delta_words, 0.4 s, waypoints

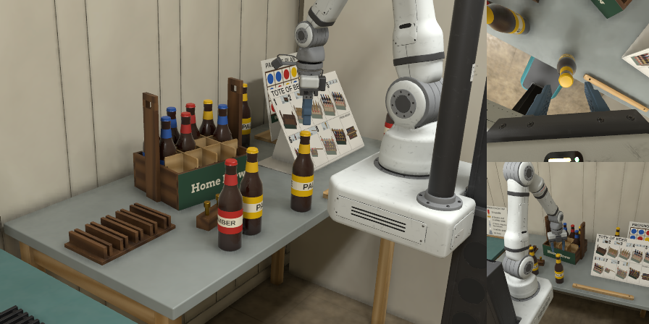R 181 461 1577, 0 100 0, 5 0 100, 56. Base. Camera 733, 1 35 94, 100 -2 0

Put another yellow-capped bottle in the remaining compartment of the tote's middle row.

R down 71 near 3 B500500500
